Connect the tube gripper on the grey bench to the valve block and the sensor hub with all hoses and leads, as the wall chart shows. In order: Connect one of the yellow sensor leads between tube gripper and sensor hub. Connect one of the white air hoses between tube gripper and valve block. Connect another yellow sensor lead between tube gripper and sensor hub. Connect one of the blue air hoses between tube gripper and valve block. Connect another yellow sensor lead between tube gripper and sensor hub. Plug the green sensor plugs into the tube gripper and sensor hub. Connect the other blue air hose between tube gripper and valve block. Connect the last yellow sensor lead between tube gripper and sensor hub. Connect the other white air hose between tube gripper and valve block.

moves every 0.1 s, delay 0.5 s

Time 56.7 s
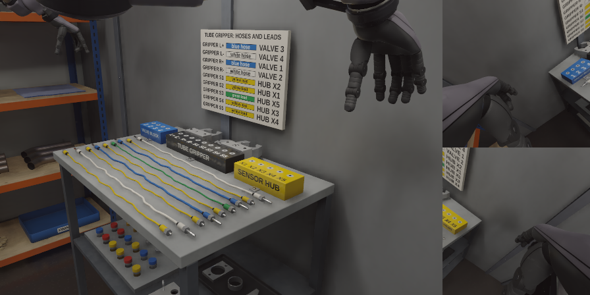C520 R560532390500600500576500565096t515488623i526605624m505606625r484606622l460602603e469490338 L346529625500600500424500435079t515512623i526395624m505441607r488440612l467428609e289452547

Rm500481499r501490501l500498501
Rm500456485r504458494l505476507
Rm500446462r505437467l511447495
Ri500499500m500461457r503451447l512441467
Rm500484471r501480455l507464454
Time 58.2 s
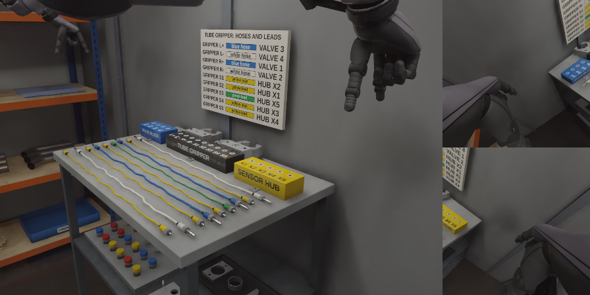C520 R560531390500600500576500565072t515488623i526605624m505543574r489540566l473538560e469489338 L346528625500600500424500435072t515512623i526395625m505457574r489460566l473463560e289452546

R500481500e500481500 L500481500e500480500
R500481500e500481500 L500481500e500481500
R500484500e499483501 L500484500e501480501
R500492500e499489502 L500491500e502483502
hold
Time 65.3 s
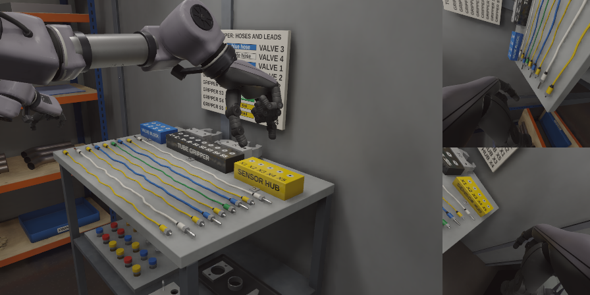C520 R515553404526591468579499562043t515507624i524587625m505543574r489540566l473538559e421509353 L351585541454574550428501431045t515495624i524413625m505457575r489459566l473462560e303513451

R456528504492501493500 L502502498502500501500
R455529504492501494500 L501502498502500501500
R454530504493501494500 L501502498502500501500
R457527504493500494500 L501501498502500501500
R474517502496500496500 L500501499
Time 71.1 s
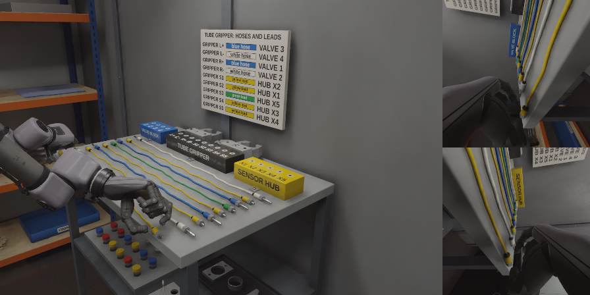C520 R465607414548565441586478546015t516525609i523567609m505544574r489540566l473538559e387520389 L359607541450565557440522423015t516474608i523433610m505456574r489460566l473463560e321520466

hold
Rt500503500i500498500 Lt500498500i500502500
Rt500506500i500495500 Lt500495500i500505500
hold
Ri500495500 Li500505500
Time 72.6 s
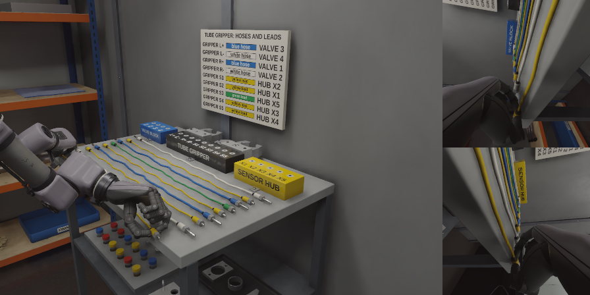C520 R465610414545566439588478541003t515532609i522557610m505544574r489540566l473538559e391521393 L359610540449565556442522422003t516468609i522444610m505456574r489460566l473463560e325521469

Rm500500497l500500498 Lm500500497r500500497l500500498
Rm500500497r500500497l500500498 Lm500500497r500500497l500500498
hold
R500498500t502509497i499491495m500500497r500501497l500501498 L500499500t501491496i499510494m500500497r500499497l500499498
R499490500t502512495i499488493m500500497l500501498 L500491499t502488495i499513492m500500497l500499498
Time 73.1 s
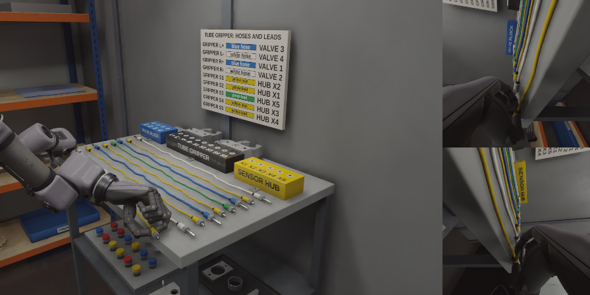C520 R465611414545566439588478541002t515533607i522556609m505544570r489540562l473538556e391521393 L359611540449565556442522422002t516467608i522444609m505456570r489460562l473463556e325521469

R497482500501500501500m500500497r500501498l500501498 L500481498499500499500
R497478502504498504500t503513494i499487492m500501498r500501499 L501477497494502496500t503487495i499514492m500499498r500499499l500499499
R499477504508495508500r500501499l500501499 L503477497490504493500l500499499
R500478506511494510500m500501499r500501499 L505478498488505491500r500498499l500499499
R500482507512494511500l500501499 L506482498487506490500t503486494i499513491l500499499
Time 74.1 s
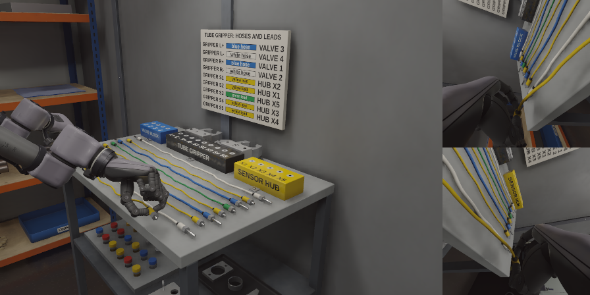C520 R464599417539578452588484545002t515533608i522556609m505545563r488543556l472540551e378518384 L361599539460579547440516422002t515467608i522444610m505455563r488457556l472461551e314518458

R501484507512494511500 L508485499486505490500
R500484509511494512500 L509484498486505491500
R499484512511493513500 L511483497485506492500
R498482514511493514500 L512483495485507492500
R498480515510493515500 L514481495484507492500
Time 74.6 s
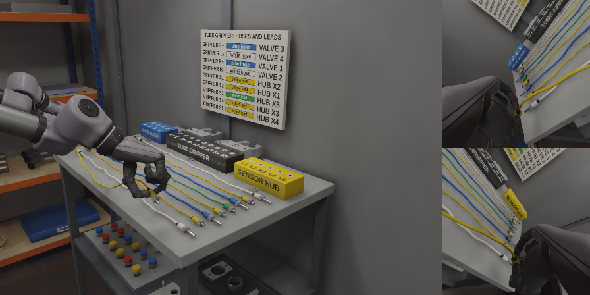C520 R464591422524594477584491553002t515533608i522556610m505545563r488543556l472540551e372515378 L365591538482594528434509426002t515467608i522444610m505455563r488457556l472460551e308515453

R498480516509493515500 L515480495484506493500
R497480517510494515500 L516479495484506493500
R497479517510494515500 L517479494483506493500
R496478519509493516500 L518478494483507494500
R497478519508493516500 L518478495483507494500
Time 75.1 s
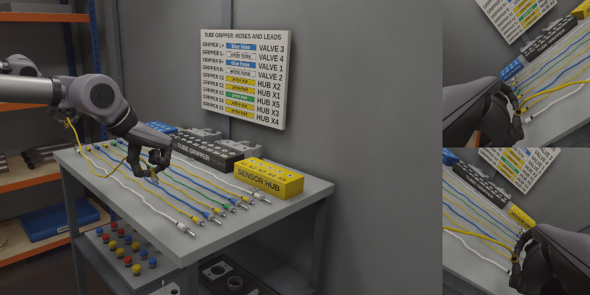C520 R463581429502600500578498562002t515533608i522556610m505545563r488543556l472540551e375515373 L372582535501600502426502433002t515467608i522444610m505455563r488457556l472460551e303515457

R497479519508494516500 L518479495483506494500
R497480519508494516500 L518479494483506494500
R498481517508494514500 L517481495484505494500
R499488511505497510500 L510488498490503497500
R500496503 L503496500496501499500
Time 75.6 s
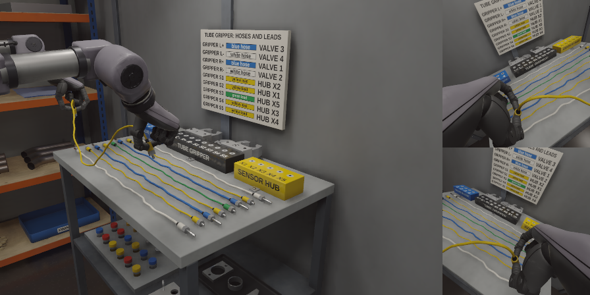C520 R460569439474595516568507573002t515533608i522556610m505545563r488543556l472540551e389516367 L382569530512595472418493443002t515467608i522444610m505455563r488457556l472460551e300516471

hold
hold
Rt504513495i499486491 Lt503487494i499514490
hold
hold
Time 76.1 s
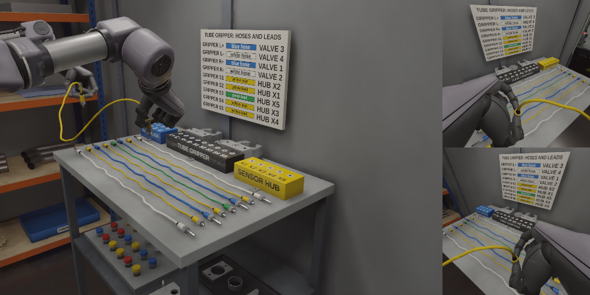C520 R457560448452585523559512580002t515533608i522556610m505545563r488543556l472540551e403517366 L390560527516585449412489454002t515467608i522444610m505455563r488457556l472460551e300516486

hold
hold
hold
B501499500
B507496500
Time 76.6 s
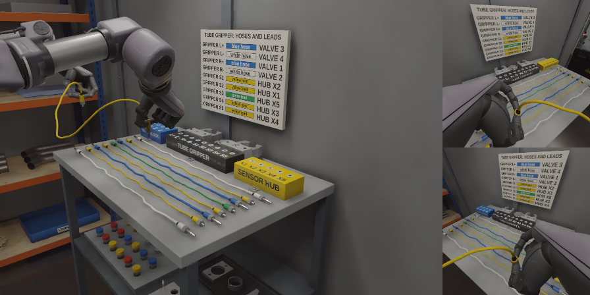C520 R457560448452585523559512580002t515533608i522556610m505545563r488543556l472540551e404516365 L390560527516584449412489454002t515467608i522444610m505455563r488457556l472460551e300516486

L500500500499500500500 B518491500
B529485501
B538480501
B546476501
R501500500 L501500500 B552473501
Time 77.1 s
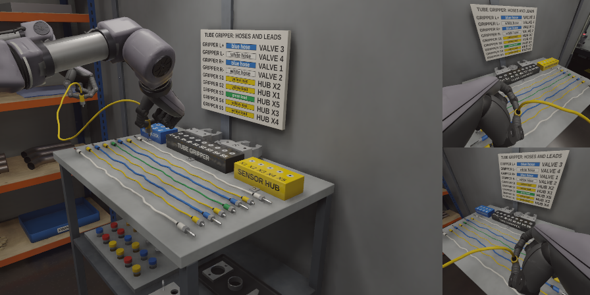C520 R458560448452584523559512579002t515533608i522556610m505545563r488543556l472540551e404516365 L390560527516584449412489454002t515467608i522444610m505455563r488457556l472460551e300516486

B555471501
B555471501
B554472502
B552473502
B545477501
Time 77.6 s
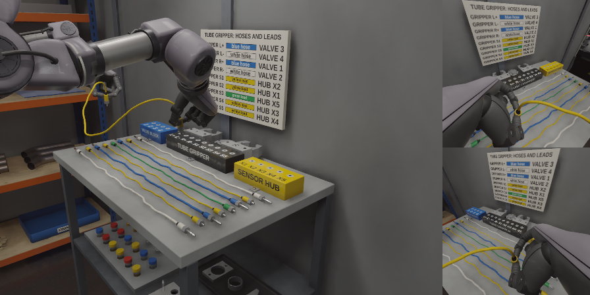C520 R479560453452585523559512580002t515533608i522556610m505545563r488543556l472540551e422516370 L411560532516584448412488453002t515467608i522444610m505455563r488457556l472460551e318516491

B538480501
B529485501
B518490500
B507496500
hold
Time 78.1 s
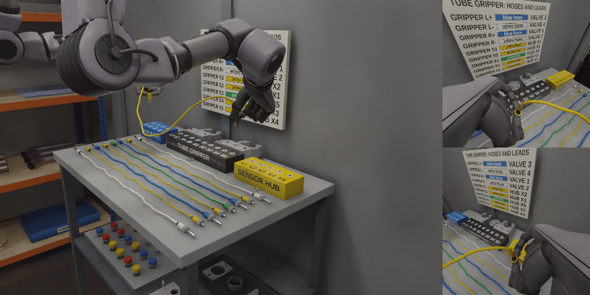C520 R512560462452585523559512580002t515533608i522556610m505545563r488543556l472540551e456516378 L444560540517584448413488453002t515467608i522444610m505455563r488457556l472460551e351516499

hold
Ri499486490
hold
hold
hold
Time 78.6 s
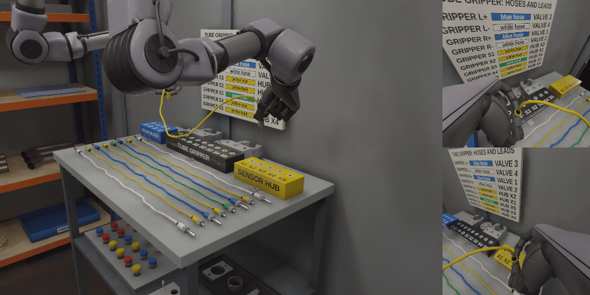C520 R524560465452585523559512580002t515533608i522556610m505545563r488543556l472540551e471516382 L456560543517584448413488453002t515467608i522444610m505455563r488457556l472460551e366516502

hold
hold
hold
hold
hold
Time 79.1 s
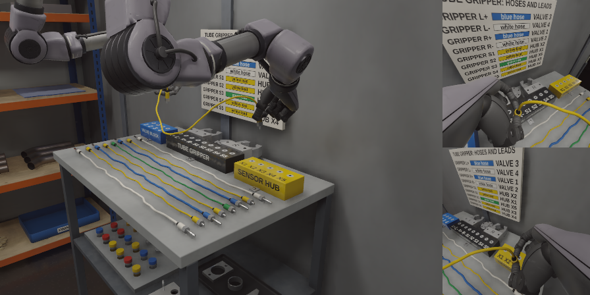C520 R524560465452585523559512580002t515533608i522556610m505545563r488543556l472540551e471516382 L455560543517584448413488453002t515467608i522444610m505455563r488457556l472460551e365516502

R504503516502494503500 L519503500496506499500
R508506533503489506500 L538505499493512497500
R513506542504487507500 L549505501492514496500
R509511540504487507500 L546510498492513497500
R507519536503489506500 L541519497493511498500
R506528532502492504500 L536527498494509498500
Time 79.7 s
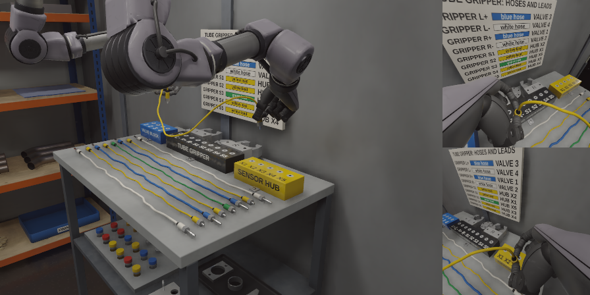C520 R524560465452585523559512580002t515533608i522556610m505545563r488543556l472540551e471516382 L455560543517584448413488453002t515467608i522444610m505455563r488457556l472460551e366516502

R503537524501496502500 L526536499497505499500
R502540514 L515540500
R500534506500500500500 L507535499
R500524504 L503525499
R501517501 L501516500t504487495i499515489
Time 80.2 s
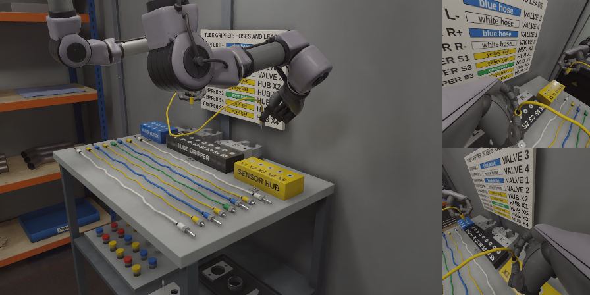C520 R528566484437576516538512592002t515533608i522556610m505545563r488543556l472540551e484520407 L477565541507575434404488476002t515467608i522444610m505455563r488457556l472460551e395520509

R500514499 L499514500
R500513499 L500513500
R500511500 L500511500
R500507500 L500507500
R500502500
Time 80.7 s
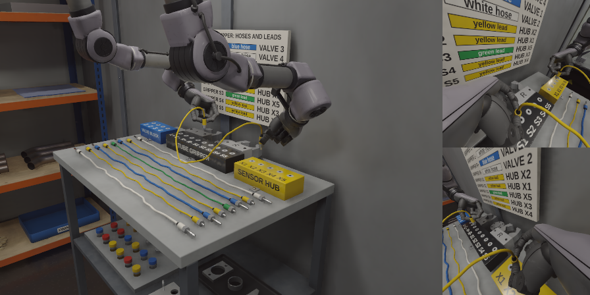C520 R529584492434574514534512593002t515533608i522556610m505545563r488543556l472540551e490518420 L486583541505572431403488481002t515467608i522444610m505455563r488457556l472460551e410518514

hold
hold
hold
Rt505513495i499485489
hold
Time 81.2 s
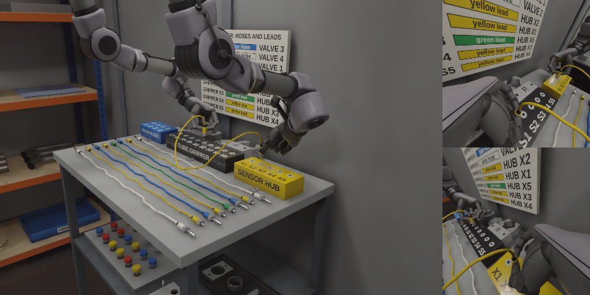C520 R528590492435575514534512593002t515533608i522556610m505545563r488543556l472540551e492517423 L486589541505573432403488480002t516467609i522445610m505455563r488457556l472460551e412517516

hold
hold
hold
hold
hold
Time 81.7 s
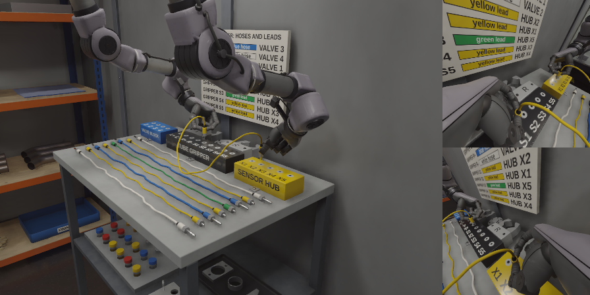C520 R528590492435575514534512593002t515533609i522556610m505545563r488543556l472540551e492517423 L486590541505573432403488480002t516467609i522445610m505455563r488457556l472460551e412517516

hold
hold
hold
R501501500501500500500t502514494i499486490 L500501501
R501504499503500500500 L500504501
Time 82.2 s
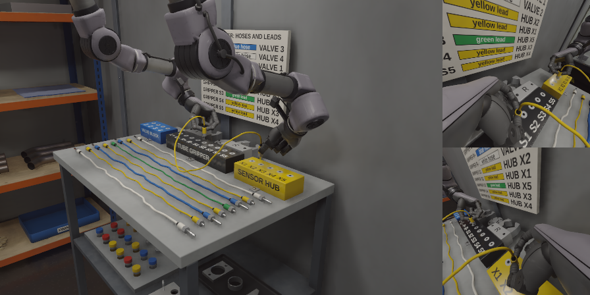C520 R528590492435575514534512593003t517532609i522555610m505545563r488543556l472540551e492517423 L486590541505573432403488480002t516467609i522445610m505455563r488457556l472460551e412517516

R502505498503500500500 L500505500500500499500
R501505498503500500500 L500505500
R500505499503500500500 L499506500
R500505499 L500505500
R501505499501500500500 L500505500
R501504500 L500504500
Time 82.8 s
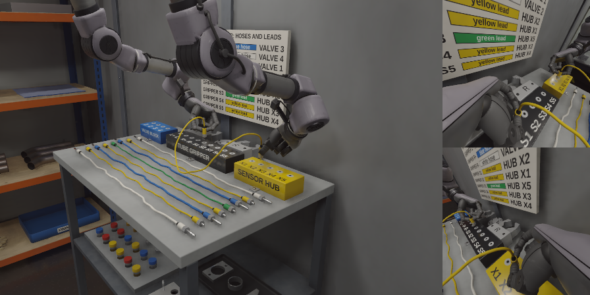C520 R529591491435574516534510594003t517532609i522555610m505545563r488543556l472540551e493517422 L486591541505573432403488480002t516467609i522445610m505455563r488457556l472460551e413516516

R500504500 L500504500
L500503500
hold
hold
Rt501514494i499487490
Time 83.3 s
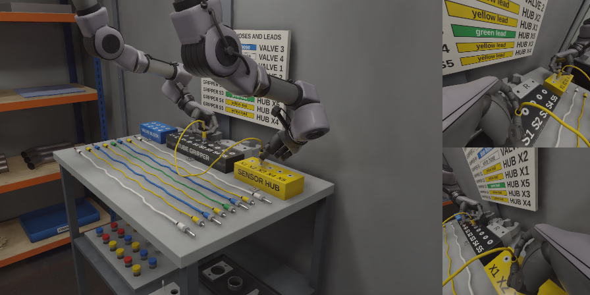C520 R529594491435574519534506594003t517532609i522555610m505545563r488543556l472540551e495516423 L486593541506573432403489480002t516467609i522445610m505455563r488457556l472460551e414516518

hold
hold
hold
hold
L499501499502500498500t501487494i499513490
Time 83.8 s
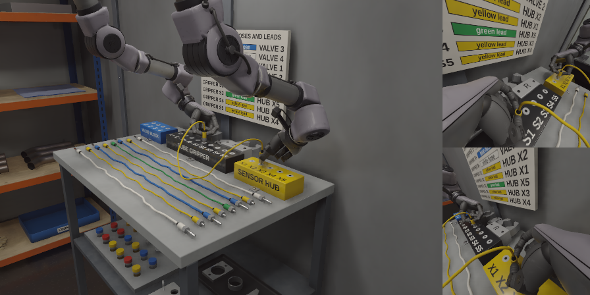C520 R529595491435574519534506594003t517532609i522555609m505545563r488543556l472540551e496516423 L486594541506573432403489480002t517468609i522445610m505455563r488457556l472460551e415515518

L499500499504500497500t501489495i499512491
L499500499505500497500t501490496i499511492
L500500499505500498500i499510493
L500500499503500499500t501491497
Li499509494
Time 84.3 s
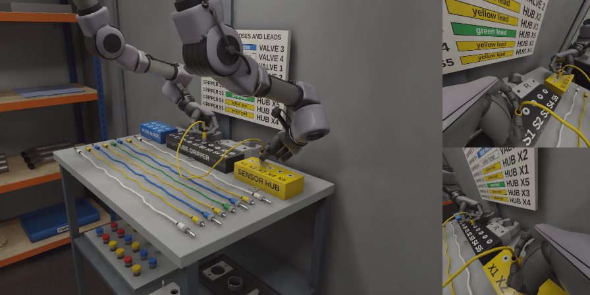C520 R529595491435574519534506594003t517532609i522555609m505545563r488543556l472540551e496516423 L486594541506573432403489480002t517468609i522445610m505455563r488457556l472460551e415515518

hold
Lt501492497
R499502500t501518492i499484489 L500501500t501488495i499511492r500501501
R499503500t502527485i498478481m500500501r500500501l500500501 L500503500t503479490i499519486m500500501r500501502l500500501
R499505500t503530481i498475477 L500505500t504470482i498525477
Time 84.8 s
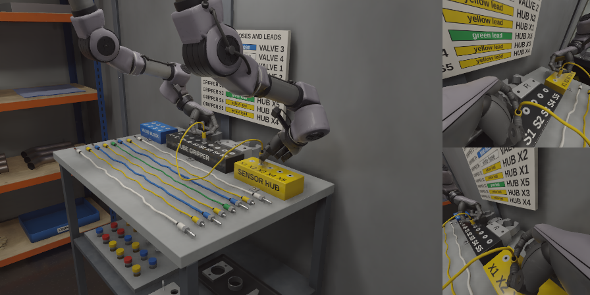C520 R529595491435574519534506594003t517532609i522555609m505545563r488543556l472540551e496516423 L486594541509577437402495480003t516468609i522445610m505455563r488457556l472460551e411517515

R498506500t504531481i498474477 L499506499501500500500t505470481i498526476r500499500
R498507499r500500499 L499507499
R497508499m500500499l500500499 L498508498t506469481m500500499r500500499l500500499
R497509499 L498509498r500500499
R497509499 L498509497
R497509499 L498510497t505470480i498526478
Rt506531479i498475479
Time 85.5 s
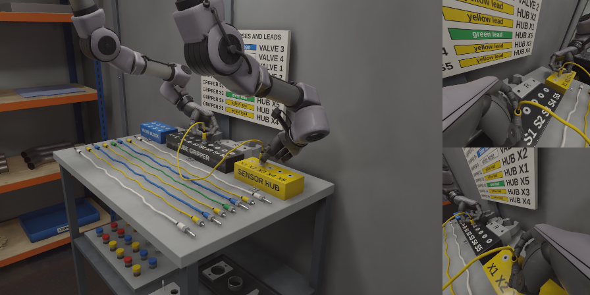C520 R529595491435574519534506594003t515533609i522555609m505545563r488543557l472540551e496515424 L486595541509578438402495480002t516468609i522445609m505455564r488457557l472460552e412517515

hold
hold
hold
R497505499t506529481i498476481 L498505497t504471481i498525480
R498502499t505526484i498479484 L498502498t503474485i498522484
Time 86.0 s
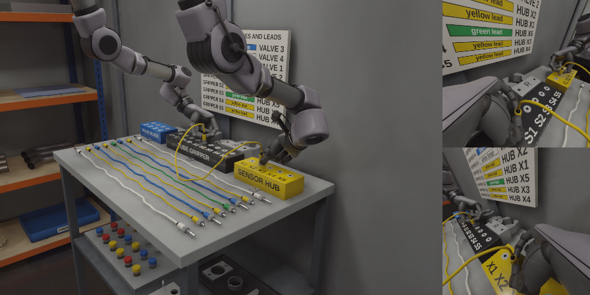C520 R529597491435574519534506594003t514533609i522555609m505545562r488543555l472540551e498515425 L486596541509578438402495480003t516468609i522445609m505455563r488457556l472460551e413516516

R498500500t504523486i498481486 L499500499t503477487i499520486
R499498500t504522488i499482488 L499498499t503478488i499519487
R499497500t504520489i499483489 Lt503480489i499517488
Rt504519489i499484489 Lt503481489i499517488
Rt505518489 Lt503482490i499516489
R500499501i499485489
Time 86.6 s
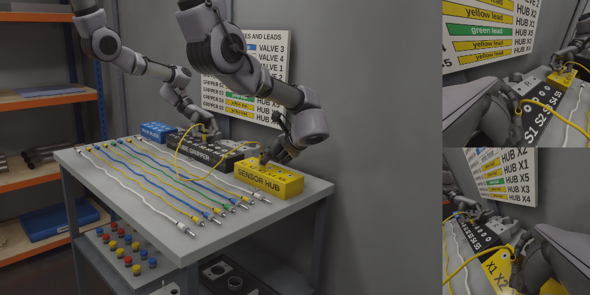C520 R529597491435574518534506594002t514533609i522555609m505545562r488543555l472540551e497515425 L486597541509578438402495479002t516468609i522445609m505455563r488457556l472460551e412517516

R500500500t505517490 Lt504483491
hold
hold
hold
hold
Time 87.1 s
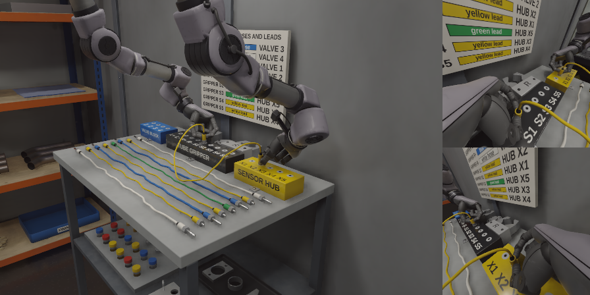C520 R529597491435574518534507594002t513533610i522555610m505545562r488543555l472540551e497515424 L486596541509578438402495479002t515467609i522445610m505455563r488457556l472460551e412517515

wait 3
Rt505516491i499485490 Lt504484491
Rt502508496i499493496 Lt502492496i499508495
Rt500499500i500499500 Lt500501500i500501500
Ri500501500 Li500499500
Rt500499500 L500500500t500501500
Rt500499500i500502500 Li500499500
Rt500498500i500502500 Lt500501500i500498500
Rt501495500i501506500m500500501r500500501l500500501 Lt501505500i501494500m500500501r500501501l500500501
Rt502493499i501509500m500499505r500499505l500499504 Lt501509499i501490499m500501505r500502505l500501504
Rt502495499i501508500m500499506l500499504 Lt501506499m500502507r500503506l501503505
Rt501498499m500500506r500499505l500499505 Lt500501500m500501507r500502506l501502506
Rt501500500m500500506r500499505l500499504 Lt500498500i500499500m500500506r500501505
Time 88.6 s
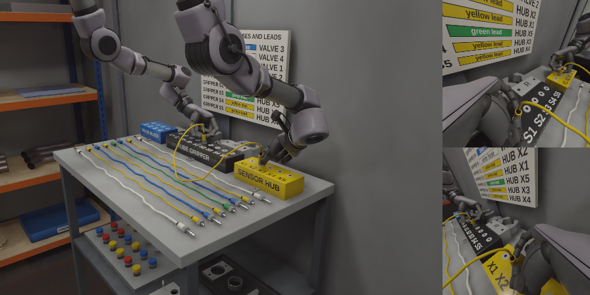C520 R529597491435574519534506594004t513532610i522557610m505545562r488543555l472540551e497515424 L486596541509578438402495480005t514469609i522443610m505455563r488457556l472460551e412517515

Rt501501500m500499505r500499505l500499504 Ll500500503
R503492500 L499492503r500500502
R508480499 L498480508m500500501
R511472496m500500501 L497473512
R511469494500501500500 L497470513
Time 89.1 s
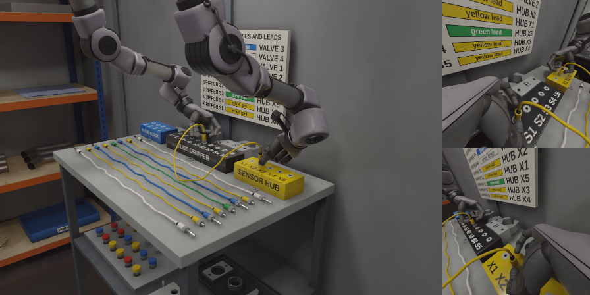C520 R529597491435574519534506594015t515525608i523566610m505544570r488541562l473539556e497515424 L486596541509578438402495480015t515475609i523433609m505457571r489460563l473463557e412517515

R512466490499502500500 L492466513499499501500
R512464483498502500500 L485465514499497502500
R511462477497503499500 L480463515499496503500
R510462473496505499500 L476463515499496503500t500501500i500499500
R510463470495507498500t500496500i501504500 L472463515501495504500t500504500i500496500
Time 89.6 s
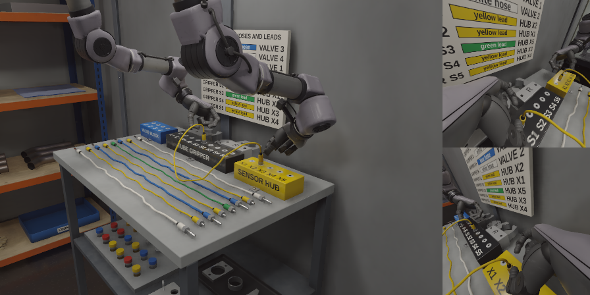C520 R533587490435574519534506594014t516526609i523567610m505543574r489540566l473538559e495516420 L485587545509578438402495479014t515474608i523433609m505457574r489460566l473463559e409518515

R508464468494507495500t500493500i501507500 L470464514503493505500t501508500i501492500
R503472471494508492500t500490501i501510500 L471473509506492505500t500510501i501490501
R499481475493509490500t500492501i501508501 L474482505510491505500
R496492480493508488500 L479492501512491505500t500504501i500496501
R494498485493508487500 L483498498514492504500
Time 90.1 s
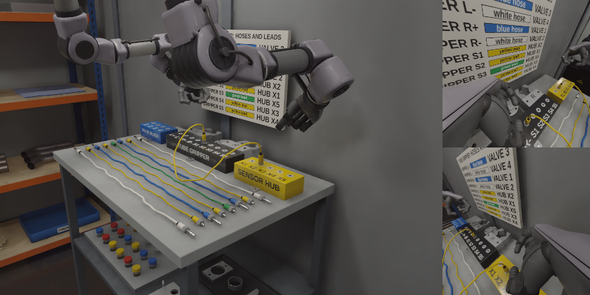C520 R539567478439577519541511590014t516526609i523567610m505543574r489540566l473538559e493517404 L475567553509579439404490473015t515475608i523433609m505457574r489460566l473463559e395518517

R492502487494508486500 L484502496515492504500
R492504487493508486500 L484504496515492505500
R493504488493508486500 L485504496514492505500
R492504488493508486500 L486503496515492505500
R491504487493507486500 L485504496516493505500
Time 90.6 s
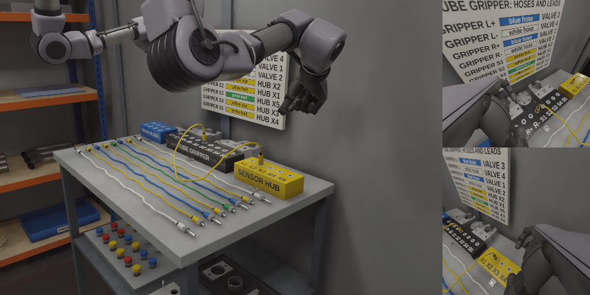C520 R541556464458589517557512581031t516515609i524578611m505543574r489540566l473538559e487515385 L461556557510589455411488456031t515485609i524422611m505457574r489460566l473463559e377517514

R492504488492507485500 L485505495516493505500
R492505489492508486500 L486505496515492505500
R492505488493508486500 L486504496515492505500
R494503491495506489500 L490503496511494504500
R497502496 L495503498505498502500
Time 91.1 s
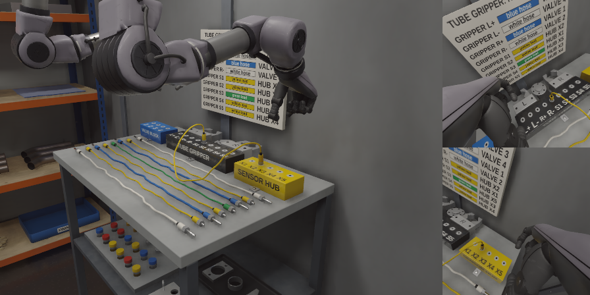C520 R537558457484598510571504570031t516515610i524578611m505543574r489540566l473538559e466518386 L452558556507598483420495440031t516486610i524421611m505457574r489460566l473463559e374519494

hold
R500501500499500500500
hold
hold
B497502500
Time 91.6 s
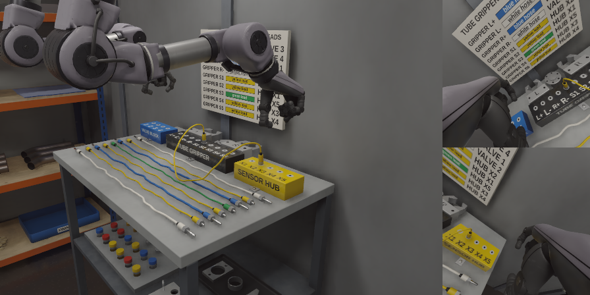C520 R534559451508600499580494560031t516515610i524578611m505543574r489540566l473538559e444516395 L445560555500600507428505431031t516486610i524421611m505457574r489460566l473463559e378517472

B488507500
L499500500 B476513500
B465519500
B456523500
B450526500
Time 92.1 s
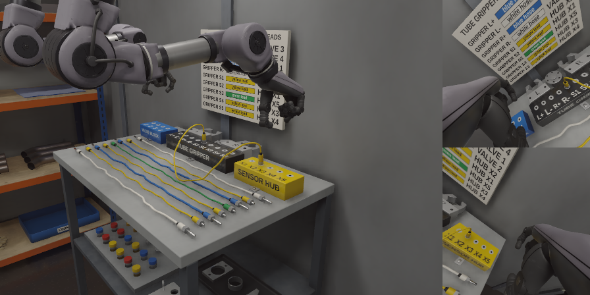C520 R535560451508600498580494560031t516515610i524578611m505543574r489540566l473538559e443516396 L445560555500600508428505431031t516486610i524421611m505457574r489460566l473463559e378517472

B446529500
B446530500
B449528500
B454525500
B462520500
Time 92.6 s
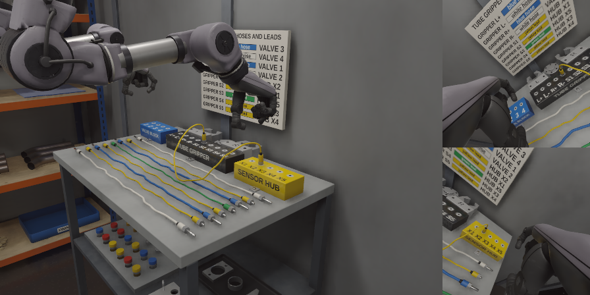C520 R516560447508600498580495560031t516515610i524578611m505543574r489540566l473538559e427516392 L426560551500600508428505431031t516486610i524421611m505457574r489460566l473463559e362517468

B472515500
B482509500
hold
hold
hold
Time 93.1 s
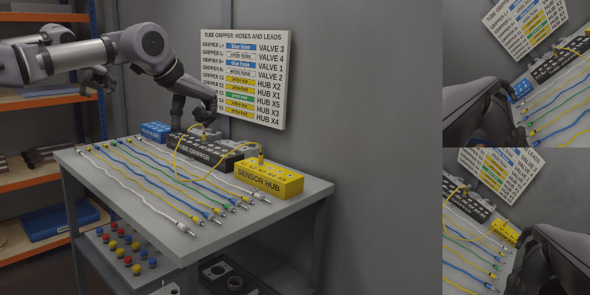C520 R484560439508600498580495560031t516515610i524578611m505543574r489540566l473538559e395516385 L395560543500600508428505431031t516486610i524421611m505457574r489460566l473463559e330517461

hold
hold
hold
R500509490494500496500t500498503i500502503 L490509502505500505500t500502503i500498503
R500518480488501492500t499494508i500505508 L481518503510499510500t500505507i500495508
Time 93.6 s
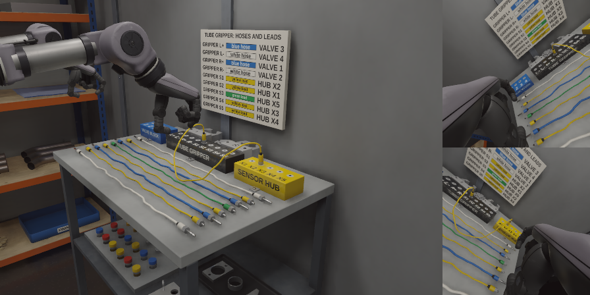C520 R478560438508600499580494560031t516515610i524578611m505543574r489540566l473538559e386516382 L388560542500600508428506431031t516486610i524421611m505457574r489460566l473463559e321517458

R498522476486501490500t499491511i500506510 L477521502512499512500t499508511i500494510
R500521477486501489500t500494510i500504509 L478521503513499512500t500506510i500496509
R498521479487501490500i500504505 L480521502512499512500i500496505
R496521480486501490500 L481521499512499512500
R495521482486501490500t500499501 L483521498513500512500t500501501
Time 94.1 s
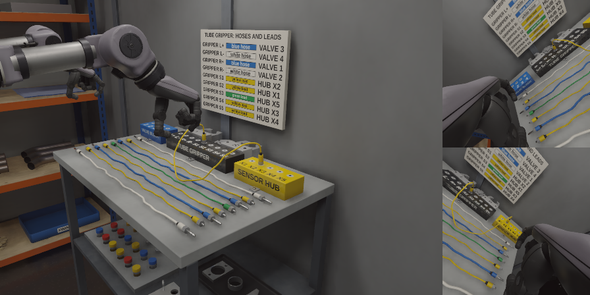C520 R478562435512599492579495561033t516513612i524580613m505543574r489540566l473538559e385516382 L385562543495599513428505431034t515487612i524420613m505457574r489460566l473463559e321517458

R494522484486501490500t500498500 L484522496512500512500
R493522485486501490500 L485522495512499512500
R492522486487501490500 L486521495512499512500
R492522486487500491500 L486521494512500512500
R493520487487500491500 L487520495511500511500
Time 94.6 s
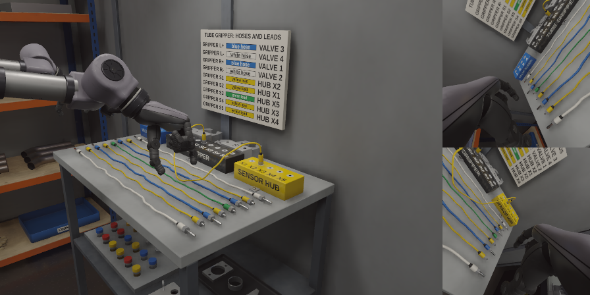C520 R477574421530589466580496560045t515506624i524588624m505543574r489540566l473538559e379513380 L373574544472590535428504431045t515494623i524412624m505457574r489460566l473463559e318514451

R496512492492500494500 L492513497507500507500
hold
hold
hold
hold
